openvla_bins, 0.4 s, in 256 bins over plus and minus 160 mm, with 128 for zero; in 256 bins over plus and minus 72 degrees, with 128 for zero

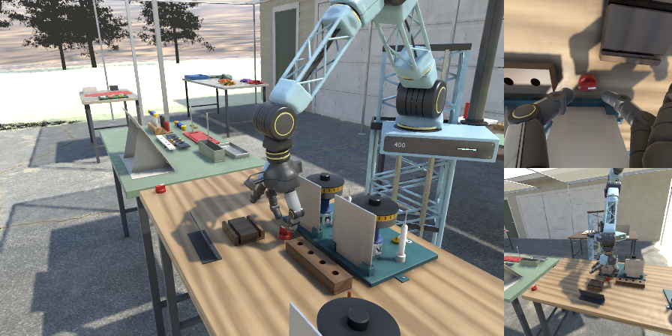R 89 136 933, 13 90 42, -45 -32 83, 47, tips 0 -36 176, 30 125 157, 0 34 178, -30 124 157. Base. Camera 1362, -3 -94 -33

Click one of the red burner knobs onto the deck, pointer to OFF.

129 145 134 128 128 128 67 128 130 128 128 128 128 128 126 127 128 128 128 128 128 128
